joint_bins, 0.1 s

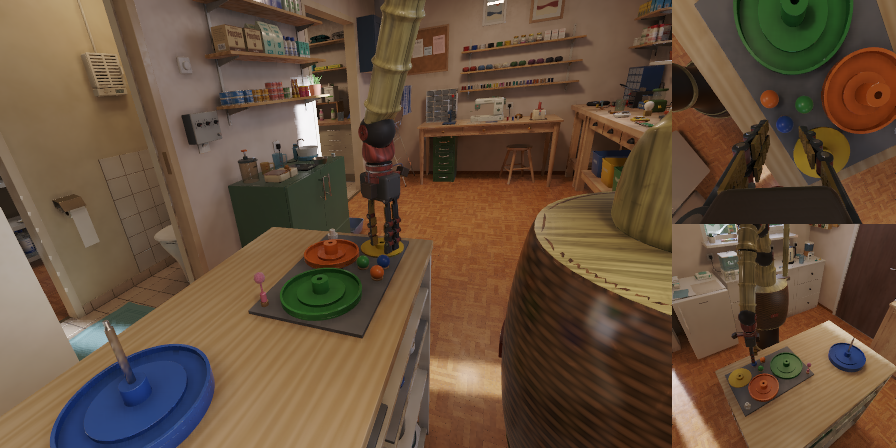R joints 29 32 35 89 0 25 -101, 518 -265 89, 0 0 -100, 95 -31 0, 48. Torso joints 412. Base. Camera 174 428 458, 53 -76 -37, -84 -54 -10

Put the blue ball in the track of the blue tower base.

128 132 129 125 128 126 128 93 128 128 128 128
